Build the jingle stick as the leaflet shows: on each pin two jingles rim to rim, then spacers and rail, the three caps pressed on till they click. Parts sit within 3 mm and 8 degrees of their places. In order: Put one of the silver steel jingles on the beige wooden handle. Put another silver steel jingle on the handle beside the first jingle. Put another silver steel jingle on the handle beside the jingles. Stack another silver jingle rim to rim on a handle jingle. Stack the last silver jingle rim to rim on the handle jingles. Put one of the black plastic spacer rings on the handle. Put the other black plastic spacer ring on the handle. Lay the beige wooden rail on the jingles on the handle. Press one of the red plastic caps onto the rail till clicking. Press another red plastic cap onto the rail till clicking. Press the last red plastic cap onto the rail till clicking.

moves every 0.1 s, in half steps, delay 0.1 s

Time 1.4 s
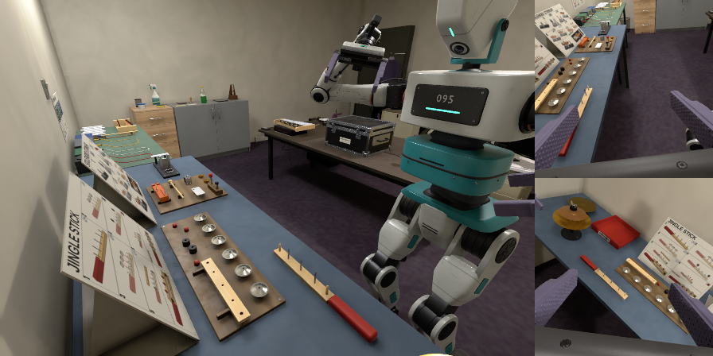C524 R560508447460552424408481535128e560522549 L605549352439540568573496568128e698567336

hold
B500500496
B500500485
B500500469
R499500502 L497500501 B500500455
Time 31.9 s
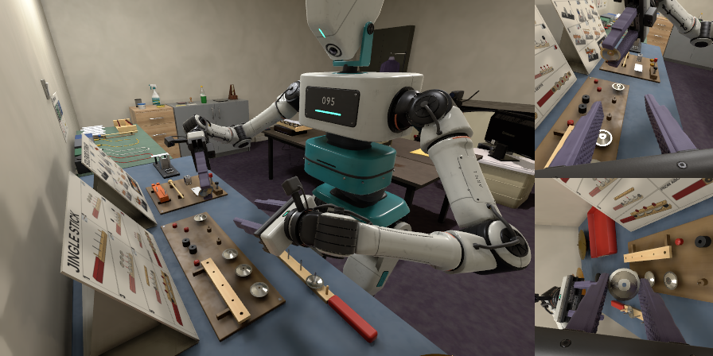C524 R459572403527547416496588547042e469566524 L486575384441527576569468565059e598572344

R505464482476512474500 L450462517531500518500
R503464481476512474500 L453462517531500518500
R502466482479512474500 L453462517530500520500
R502468487481510478500 L452464514530500520500
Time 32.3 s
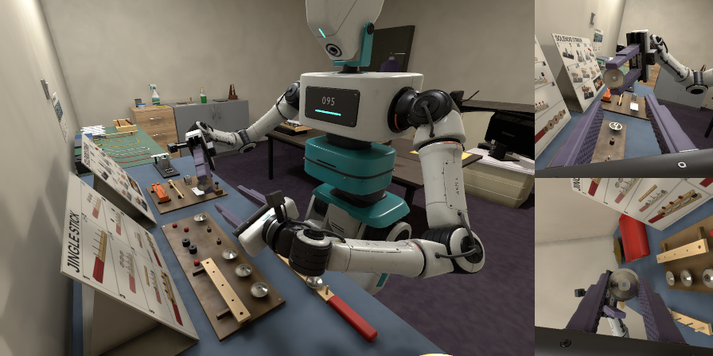C524 R460564399527526407518593531042e474572524 L475567388440500580574463556059e588580352

R501476491486506486500 L455466513529500517500
R500486493491504489500 L461470512526500515500
L473478508517500511500
L483486503510498507500
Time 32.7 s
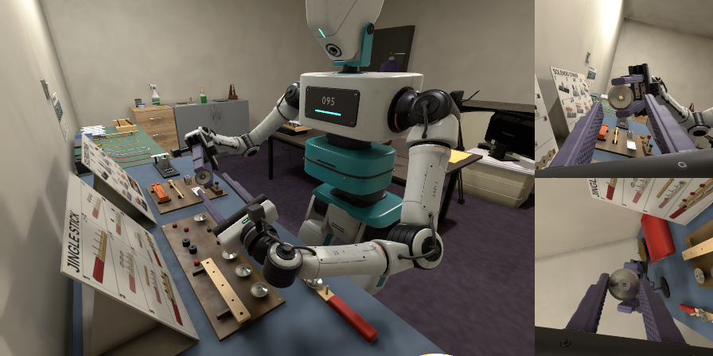C524 R460558397524512404532593519042e478576524 L465560391442475578580463548059e576584361

hold
L499500502
hold
L500500500
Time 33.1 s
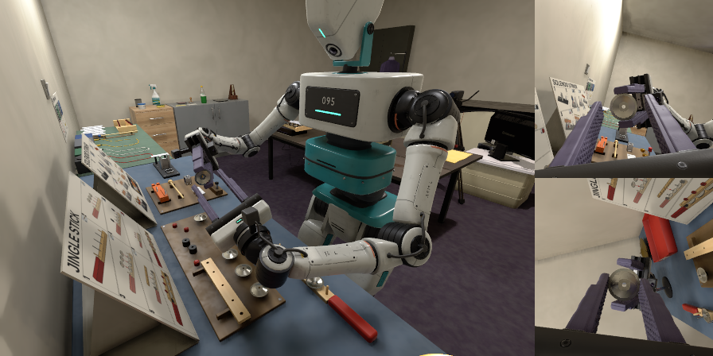C524 R460559396524512404533593519042e478576524 L463558392442470576580463546059e573585363

hold
L497500505
L493500510
L488502518
L483502525
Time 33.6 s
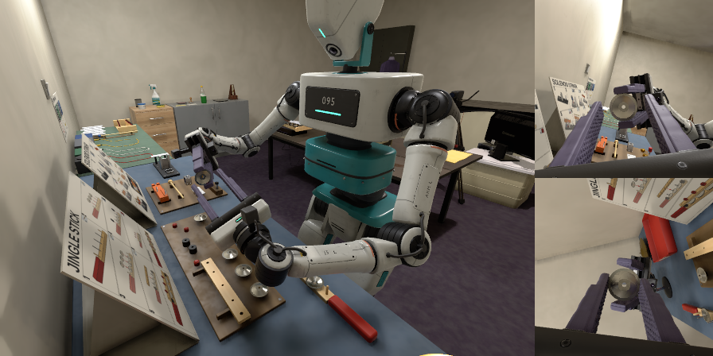C524 R460559396524512404532593519042e478576524 L462558393442470576580463547059e573585364

L482502527
L484502523
L491502518
L495500511
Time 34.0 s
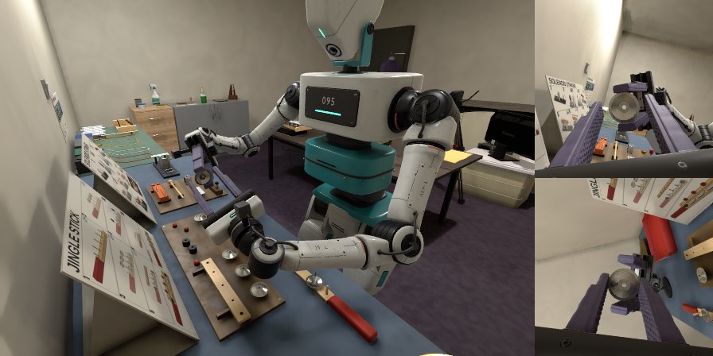C524 R460559396524512404532593519042e478576524 L459558398442470576580463547059e570585366

L497500505502500501500
hold
L501500498500500500500
L501500498500500500475
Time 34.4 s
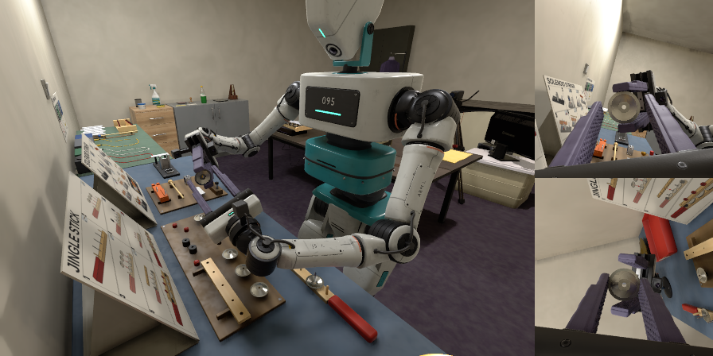C524 R460559396524512404532593519042e478576524 L458558399442469576581463546059e569585367

hold
hold
hold
hold
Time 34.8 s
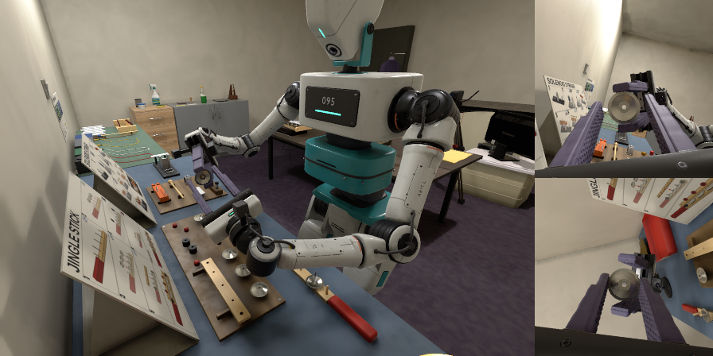C524 R460559396524512404532593519042e478576524 L458558399442469576581463546059e570585367

hold
R500498500500500500516
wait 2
R500500500
hold
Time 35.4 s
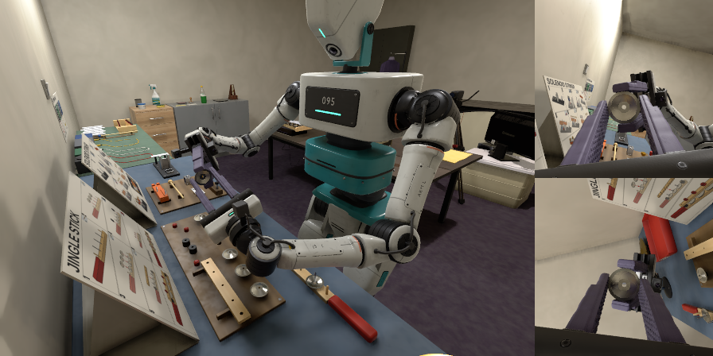C524 R460558396524512404532593519042e478576524 L458558399442469576581463546044e569585367

hold
hold
hold
R493500514 L510500485498500499500
R486504529502500501500 L521504473497500498500
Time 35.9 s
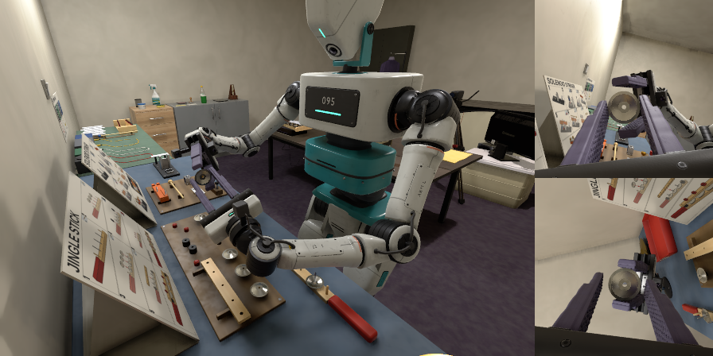C524 R460558397524512404532593519058e478576524 L458558399442469576581463546044e570585367

R482514534508496510500 L532516473488500492500
R486528532515492517500 L539528481478500486500
R488534528520490523500 L543536486471500483500
R492538526524490526500 L546538490469500482500
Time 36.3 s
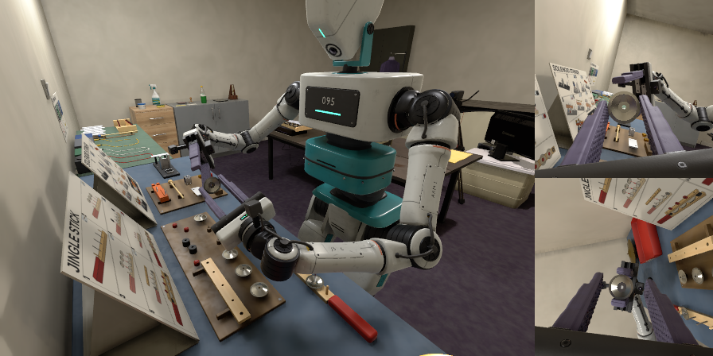C524 R456563404526521406523593527058e477573528 L466563394440483578577462551044e577584361

R491540525524490526500 L546540492469500482500
R489540527524490526500 L547540491467500481500
R489540527524490526500 L548542489467500481500
R490540529524490526500 L547540488467500481500
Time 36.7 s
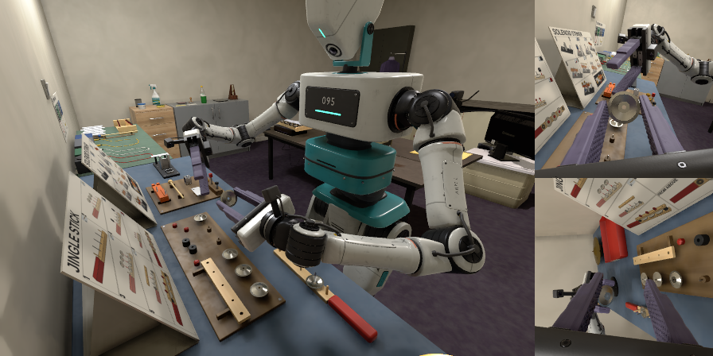C524 R454571409526543413502589545058e472567530 L476571392439511578571465561044e589579350

R488540528525490524500 L547540488470500480500e537466470
R488538528527490525500e487482494 L549538487468500479500e533466472
R488538528525488527500e487486494 L549540487467500481500e532464471
R488538528524488526500 L548540486467500481500
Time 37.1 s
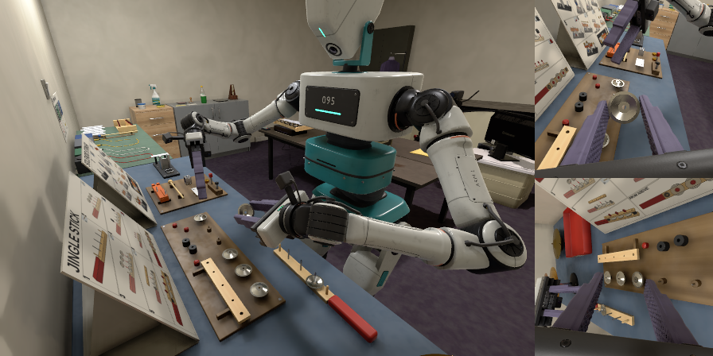C524 R452580416522563425482578560058e469562530 L486580389442539572566471569044e598571343

R487538530524490526500 L549538485467500481500
R487538530524490526500 L550538486468500479500
R487536530524490526500 L550538486470500480500
R486536529524490526500 L550538483470500480500
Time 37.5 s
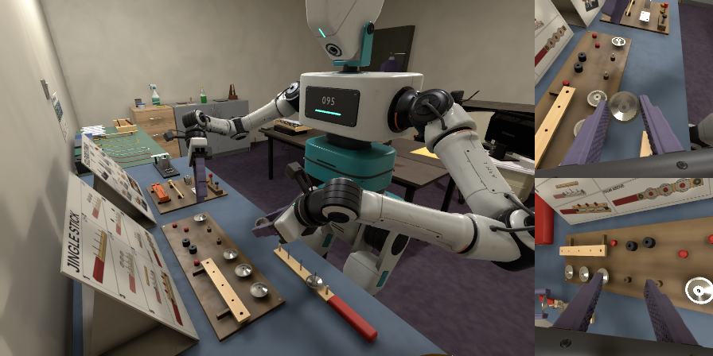C524 R449588422514578439463561570058e467558530 L497589386449563559562479576044e604563337

R486536529524490526500 L550536483467500481500
R486536529524490526500 L552536484467500481500
R484534530524490526500 L552534484467500481500
R484534530524490526500 L550534483468500479500
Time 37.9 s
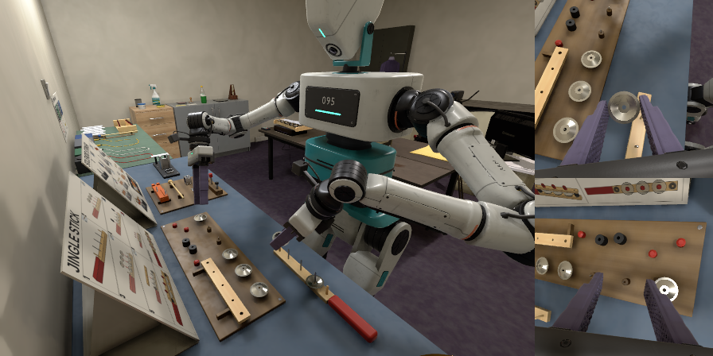C524 R446596429502589455447539575058e465556529 L508597382459582541559489580044e607558334

R486534529524490526500 L547532483470500480500
R486534529525490524500 L543530486473500482500
R487528527523490523500 L531520490482500488500
R486524524520492521500 L519512493488500492500
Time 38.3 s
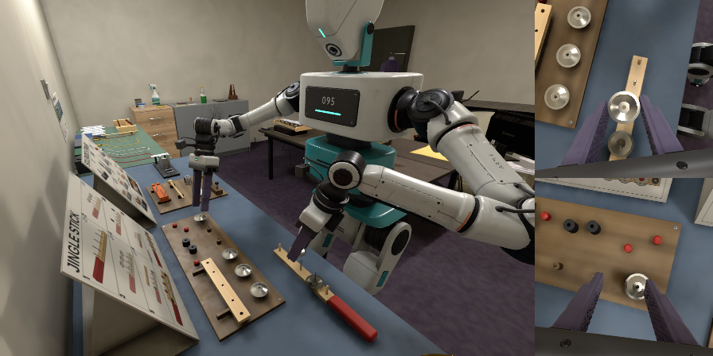C524 R442603435487595472436514576058e464555527 L518603379471593522558498581044e605556333

R491518518513494516500
R495512511508496510500 L503502499
hold
R499502502502500501500 L500500500
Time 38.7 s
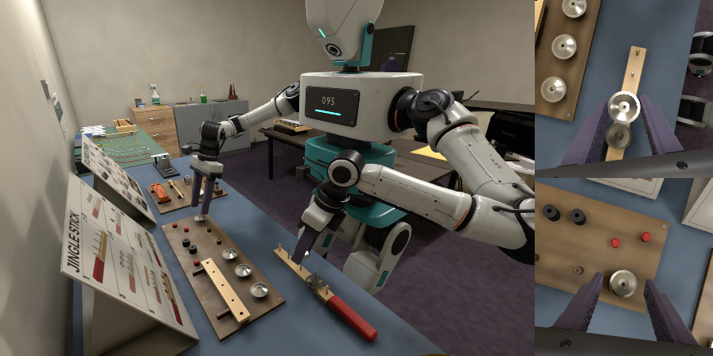C524 R441607438478595479432500574058e464555526 L520605378473594519558500582044e604556333

hold
hold
R500506500 L500504500
R501512498 L500510500
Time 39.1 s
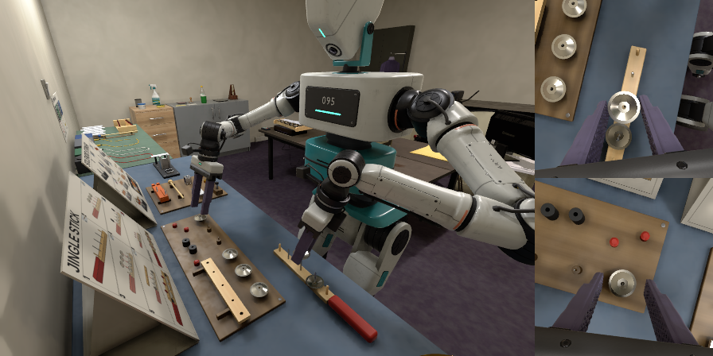C524 R440607438478595480432500574058e464555526 L520604378473594519558500582044e604556333

R501522498 L502516501
R500528500 L502518501
R502528501 L500520500
R500524500 L500520500
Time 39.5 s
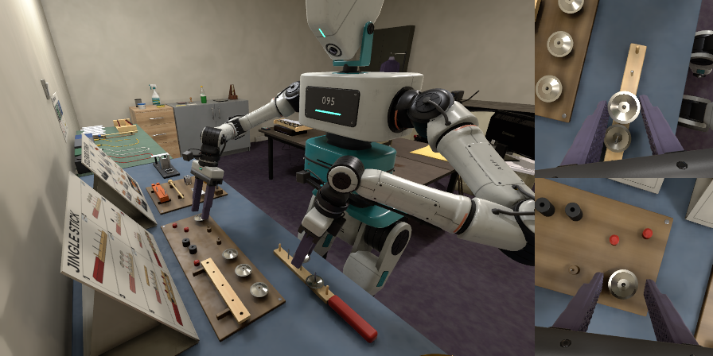C524 R440612438478595480432500574058e465557526 L520608378473594519558500582044e605557334

R500518500 L500522500
R500512500500500500476 L500526500
L500526500
L500524500
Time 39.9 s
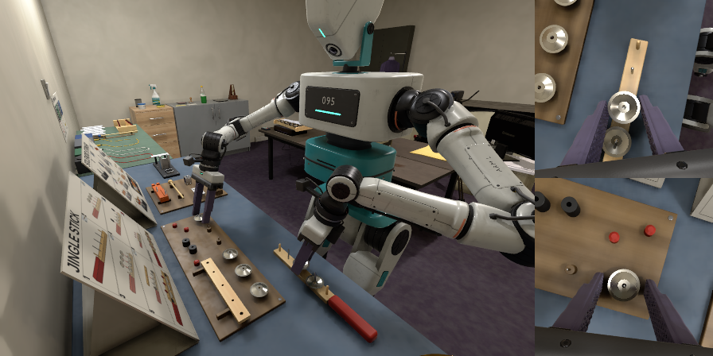C524 R441616438478595480432500574058e465558526 L520613378473594519558500582044e606558335

L500518500
L500512500
L500506500
hold
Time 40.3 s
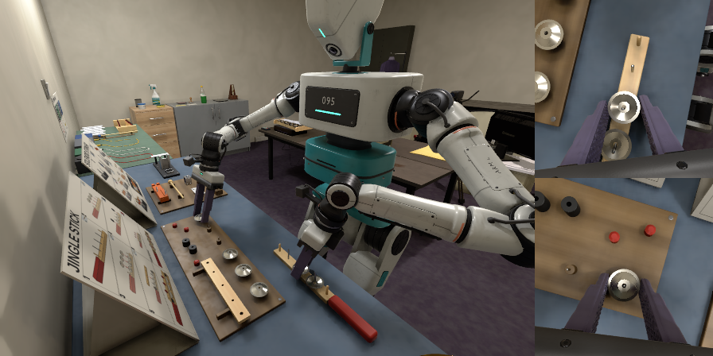C524 R441616438478595480432500574043e465558526 L520617378473594519558500582044e607559335

hold
R500490500 L500500500500500500512
R500476500 L500498500
R501458498 L500490500
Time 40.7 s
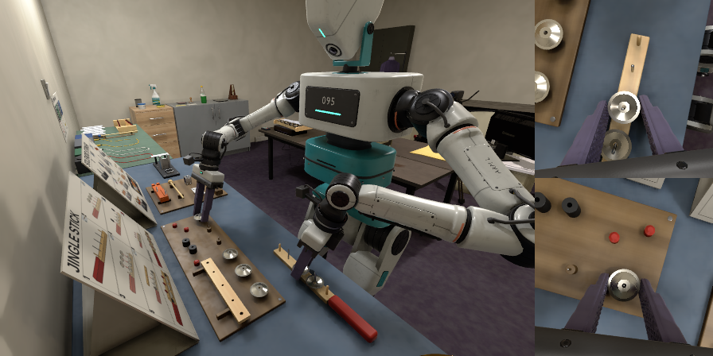C524 R441614438478595480432500574043e465558526 L520617378473594519558500582044e607560336

R502446497498500496500 L500476500
R505446489494502491500 L500460500
R509452482488506485500 L497446501
R514462476482508481500 L491444503505500503500
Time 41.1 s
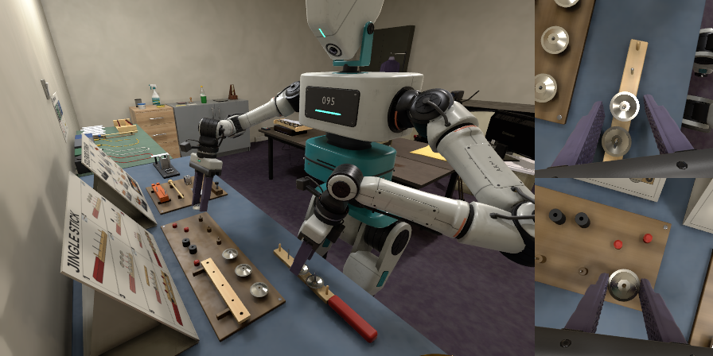C524 R441603437482595477433505574043e463555526 L520610378473594519558500582056e606558335

R516468470478510476500 L481450507513500506500
R518470466476510474500 L469458510521500512500
R518470466476510474500 L458464513526500515503
R518468466475510473500 L454466515529502517500
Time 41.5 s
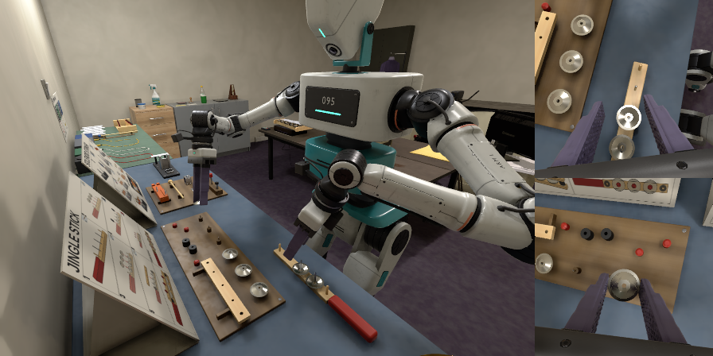C524 R445596430496592462442529576043e463555526 L515600380467590530558495581056e605556333

R518468466475512473500 L451466515530502520500
R516468465476512474500 L452466514532500521500
R516468465476510474500 L452466514533500519500
R516466465476510474500 L453466512531500518500
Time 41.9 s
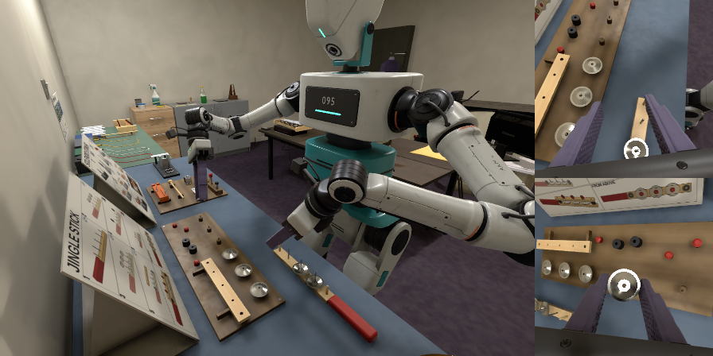C524 R449589423510583445457553573043e465557527 L504592383456575549560484578059e606557334

R516466465475510473500 L453466512530500520500
R515466467475510473500 L453464512530500520500
R515464467476510474500 L453464512531500518500
R515464467476512474500 L453464512531500518500
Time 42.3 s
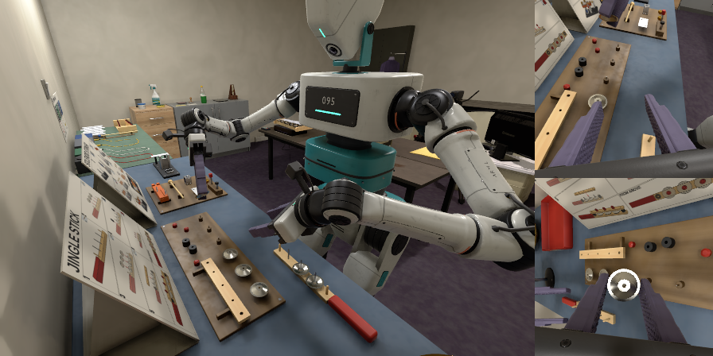C524 R452581415521568430475573564043e467560527 L494585386447555565564475573059e604563337

R514464468476512474500 L454464510530500520500
R514464468473510475500 L456462509530500520500
R514464468475510473500 L456464509531500518500
R514464468476510474500 L456464509531500518500
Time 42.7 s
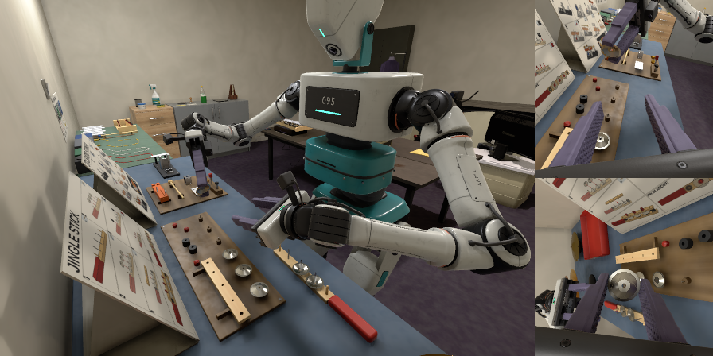C524 R455573408526550417495586550043e470565527 L484576388441530575568468566059e598570342

R512462467476510474500 L457462510530500520500
R511462469476512474500 L457462510530500520500
R511462469476512474500 L456464509531500518500
R512466472477510477500 L457462507531500518500
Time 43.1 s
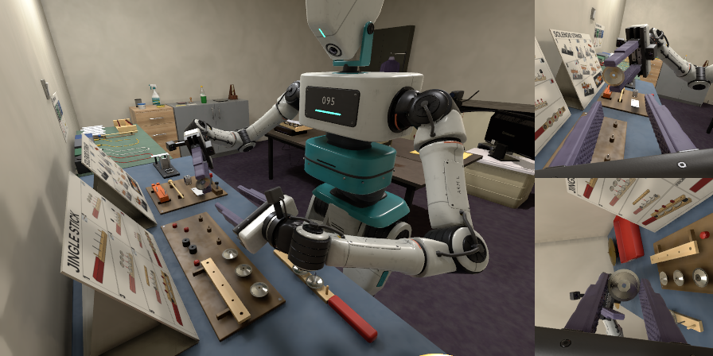C524 R458565401526529408517593534043e474570525 L475568390439503579573464558059e590578349

R509470475478508478500 L458462505529500517500
R507478483485506483500 L461464505527500518500
R504486491491504492500 L465470505525500517500
R502494497495502497500 L476478503519500511500
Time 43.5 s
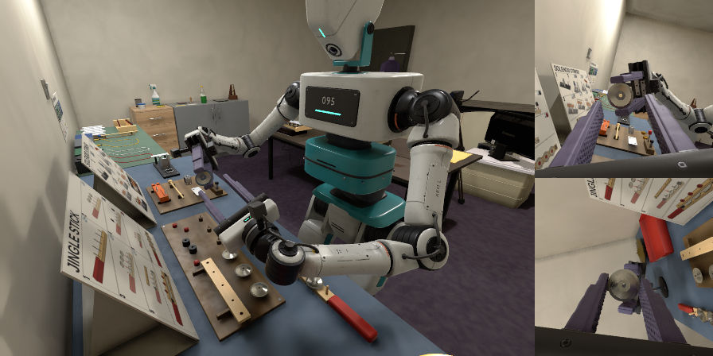C524 R460559397524513404532593520043e478576523 L466560391441478578579463549059e579583358

R501498498 L486486503511500505500
L494494501
hold
hold
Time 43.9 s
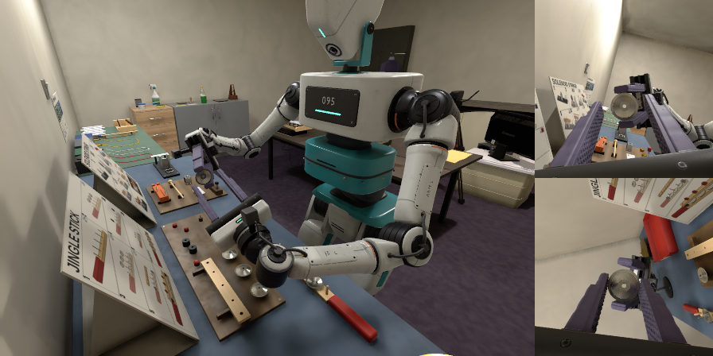C524 R460558396524511403533593519043e479577523 L463558392442470576580462546059e574584363

L500500500
hold
L497500505
L493500510
L489500519
L485502526
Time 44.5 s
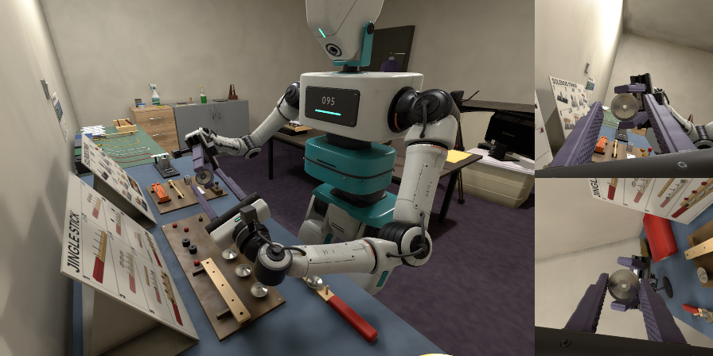C524 R460558396524511403532593519043e479577523 L462558393442470576580462546059e573584363

L485502526
L486502522
L492500516
L493500510
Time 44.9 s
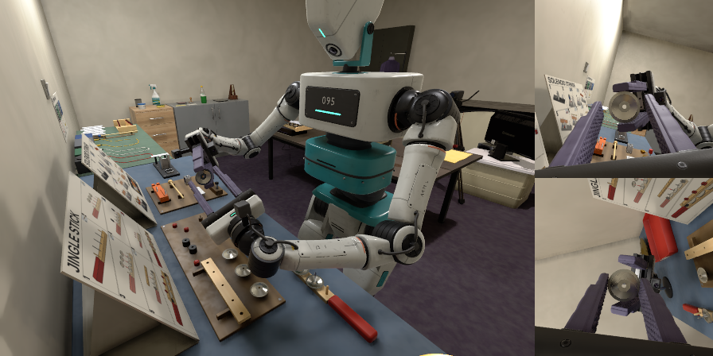C524 R460558396524511403532593519043e479577523 L459558398442470576580462546059e571585365

hold
hold
L500500500500500500475
hold
hold
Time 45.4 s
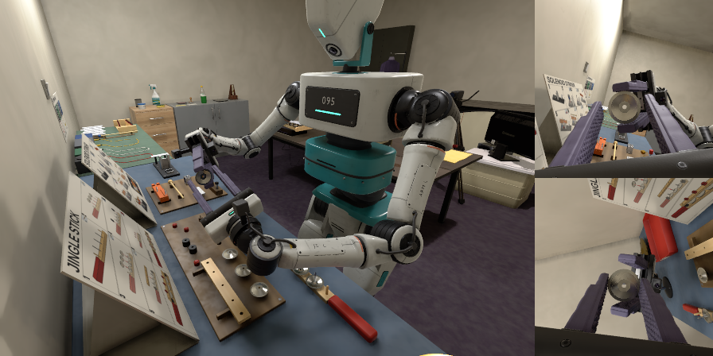C524 R460558396524511403532593519043e479577523 L458558399442470576580462546059e570585366

hold
R500500500
hold
R500500500500500500515
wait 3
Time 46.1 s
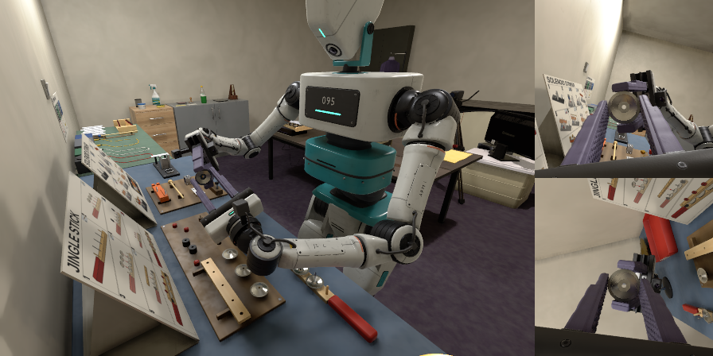C524 R460558396524511403532593519043e479577523 L458558399442470576580462546043e570585366

hold
hold
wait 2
R493500514 L510500485
R487502527501498503500 L521504473498500499500
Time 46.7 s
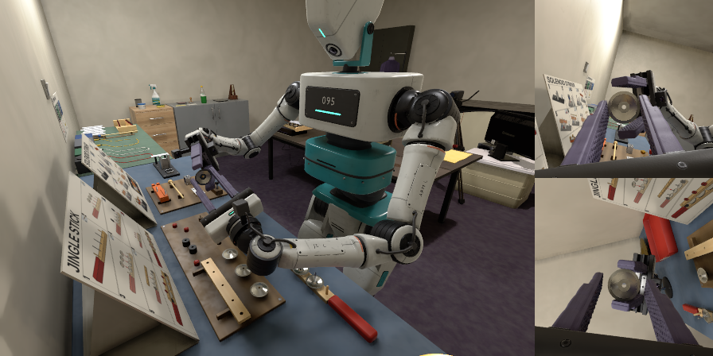C524 R460558397524511403532593519058e479577523 L459558399442470576580462546043e570585366

R492512526507492512500 L530516477487500494500
R502520516511488519500 L535528487477500487500
R510526507514484526500 L539536495471500483500
R515528503514482529500 L539540500469500482500
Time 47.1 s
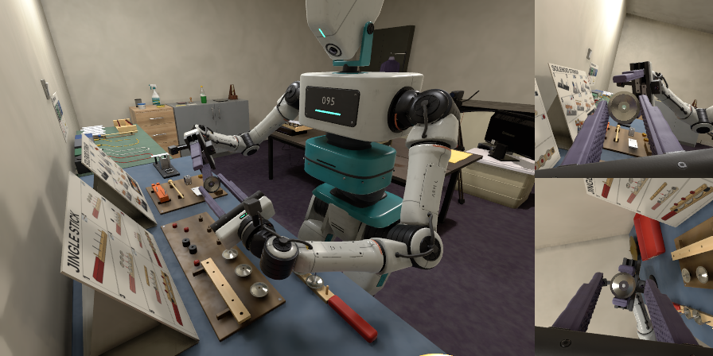C524 R459561401528519406521594526058e477575525 L465562395440483578577463551043e577584360

R513528502515482532500 L539540500467498481500
R512528503515482532500 L542540499468500479500
R512528503516482530500 L542540499468500479500
R512530503514482529500 L540540498469500482500
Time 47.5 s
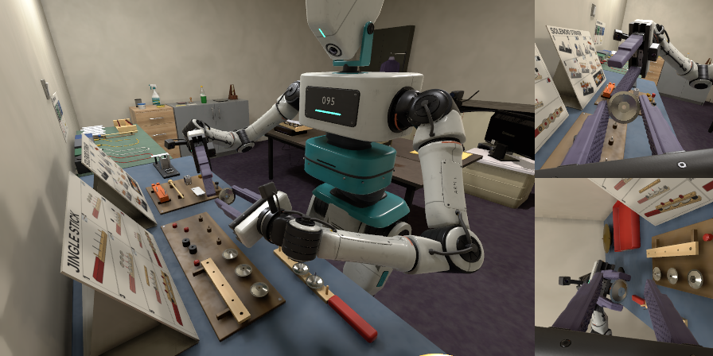C524 R462568402534537413495593537058e472570523 L474571394439512578571465561043e588578350

R512530503514482529500 L541540496469500482500
R512528503516482530500 L543540497467500481500
R512526503516482530500 L541540496467500481500
R511528505514482529500 L542540495468500479500
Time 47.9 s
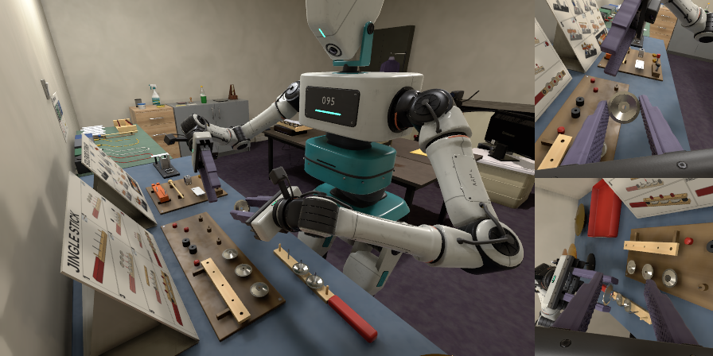C524 R464574403535554423469584545058e468566519 L483580394442539572566471569043e595570342

R509528504514482529500 L542538495468500479500
R509528504514482529500 L545538494468500479500
R509526504515482532500 L545538494467500481500
R509526504515482532500 L545538494467500481500
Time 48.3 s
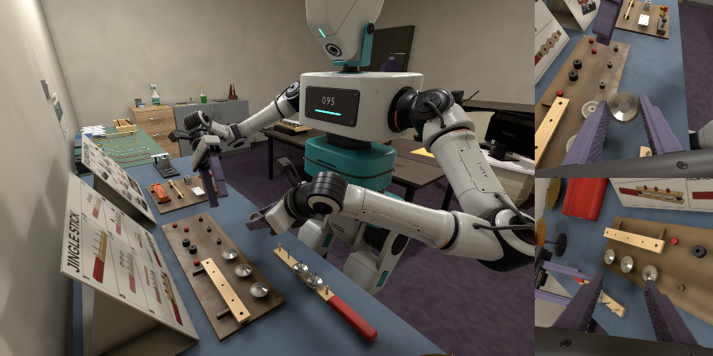C524 R467580403531569435445569547058e465562515 L493589393449563559562479576043e598563337

R508526503514484529500 L543538493468500479500
R507528504514484529500 L544538491468500479500
R508526506516482530500 L546536492468500479500
R507524504516482530500 L543534493467500481500
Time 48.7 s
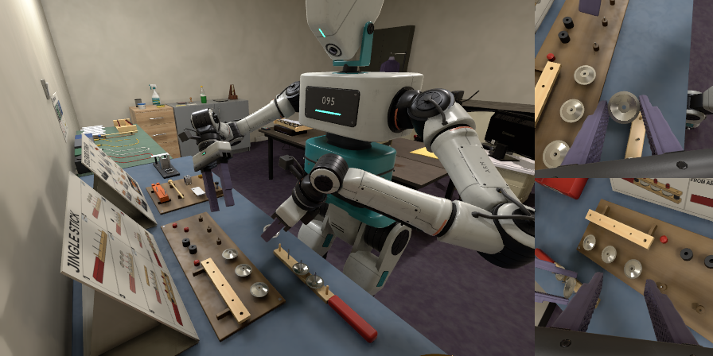C524 R468586404521582447425549545058e462559511 L502597391460582541559489580043e597558334

R507524504514482529500 L542532492469500482500
R507526504514482529500 L538528494475498483500
R507524504514482529500 L528520494482500488500
R506524502514482529500 L517512497488500492500
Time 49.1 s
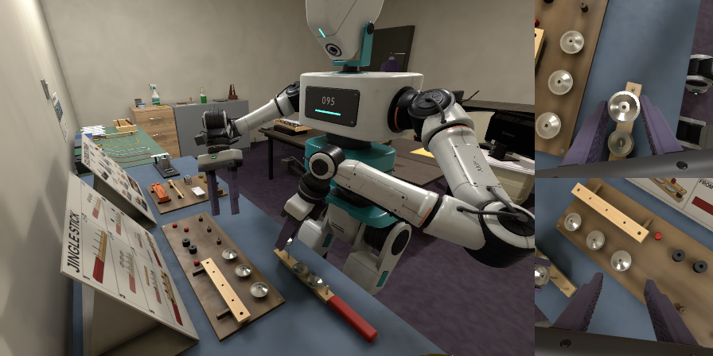C524 R470592405508591459411525538058e461557505 L511604390471593522557498582043e592558334

R503522502513484528500 L508504498
R505518503512486525500 L501500498498500499500
R503512502509490518500
R502508501505494511500
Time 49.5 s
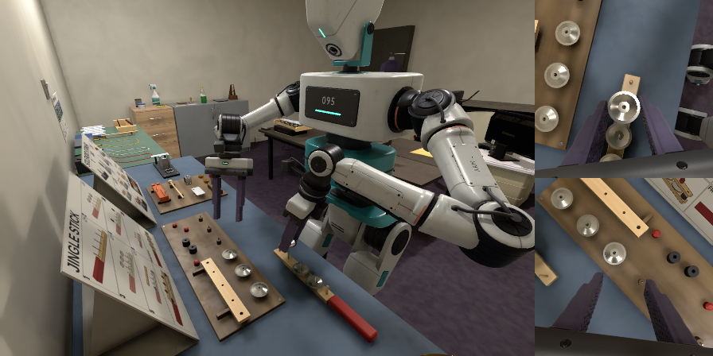C524 R471596406494594468404504529058e460555499 L512604389473595518557500582043e590558334

R501504503504496505500
R502502501502498501500
hold
hold
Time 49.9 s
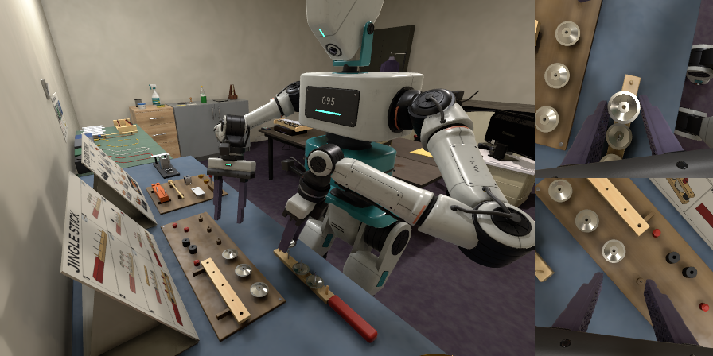C524 R471597406491595469404500526058e460554497 L512604389473595518557500582043e590558334

L502506501
L502512501
L502516501
L500518500
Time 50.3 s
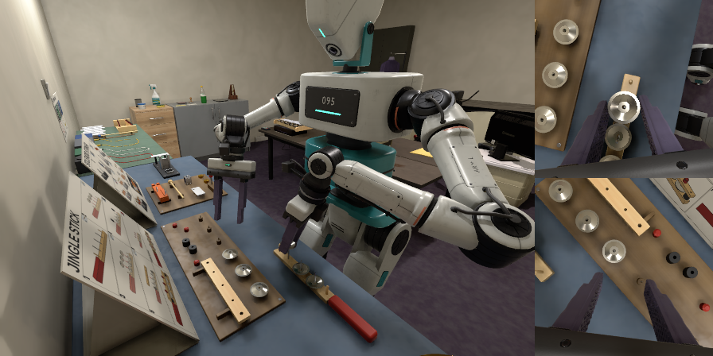C524 R471597406492595469404500526058e460555497 L513606389473595519557500582043e591558335

L500520500
L500522500
L502524501
L500526500
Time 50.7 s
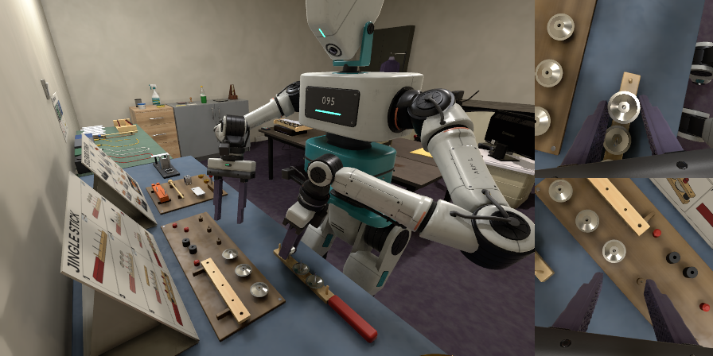C524 R471597406492595469404500526058e460555497 L513611389473595519557500582043e592560335

L500526500
L500526500
L500520500
L500512500
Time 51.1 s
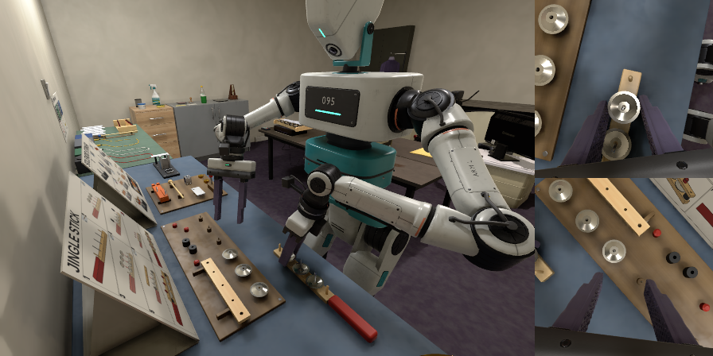C524 R471597406492595469404500526058e460555497 L513616389474595519557500582043e593562336

L500506500
hold
R498500499
hold
L500500500
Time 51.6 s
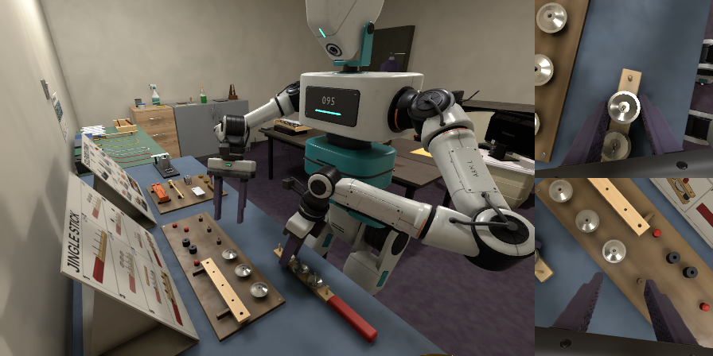C524 R471597406492595469404500526058e460554497 L513617389473594519557500582043e594562336

hold
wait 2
L500500500500500500513
hold
hold
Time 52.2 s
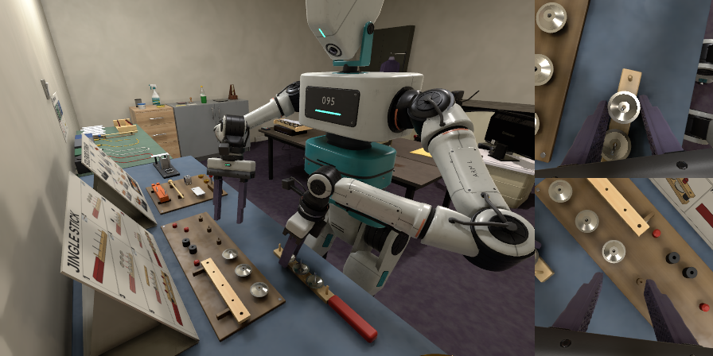C524 R471597406492595469404500526058e460554497 L513617389473595519557500582043e594562336

hold
hold
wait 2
L500494500
L500484500
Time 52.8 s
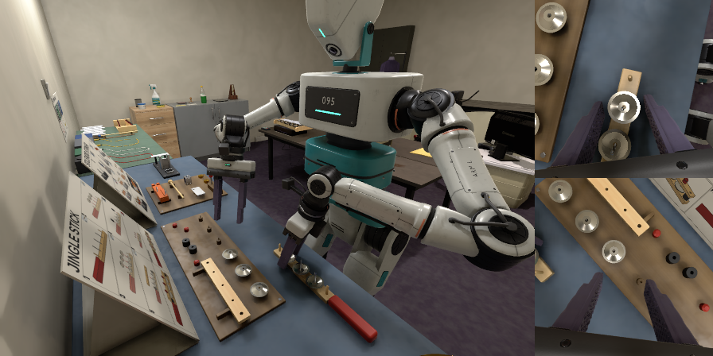C524 R471597406492595469404500526058e460554497 L513617389473595519557500582056e594562336

L498466499
L498452499
L491450496500496500500
L480458494501490498503
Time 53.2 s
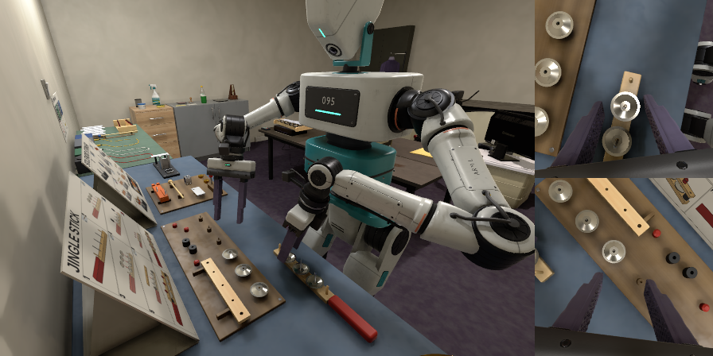C524 R471597406492595469404500526058e460554497 L512610389473595518557500582056e592560335

L467476488499482497500
L451490479498474499500
L442502476500468500500
L436506474500466500500
